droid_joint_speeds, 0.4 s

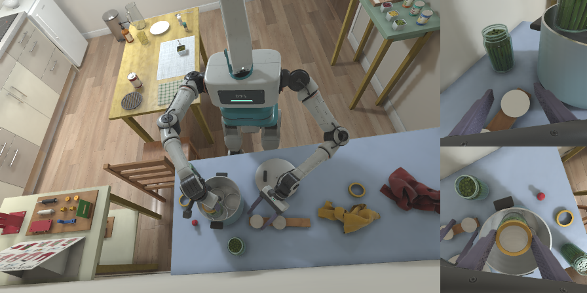R joints 104 9 -98 46 -76 96 59, 599 -103 243, -1 0 -100, -38 -93 0, 72. L joints 45 39 -59 94 -125 38 3, 612 87 60, 59 -54 -60, -68 -74 1, 83. Torso joints 365. Base. Camera 784 147 1161, -44 -23 -87, -15 97 -19

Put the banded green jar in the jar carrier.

[-0.22, 0.09, -0.07, 0.21, -0.10, -0.26, 0.10, 0.52, 0.00, 0.00, 0.00, 0.00, 0.00, 0.00, 0.00, 0.35, 0.000, 0.000, 0.000, 0.000]
